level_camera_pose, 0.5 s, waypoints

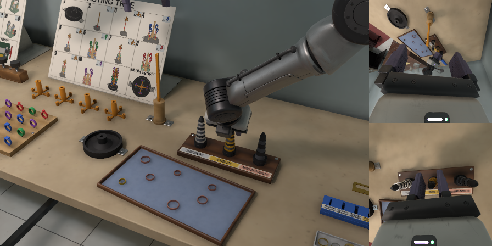R 119 572 806, 23 78 58, 93 0 -36, 28. L -98 350 1042, 10 96 -25, 92 0 38, 94. Base. Camera 670, 0 57 82, 100 0 0
R530643452523578558593500464028 L476588511510596475592500538094 B500500500

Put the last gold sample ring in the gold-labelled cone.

R524642441
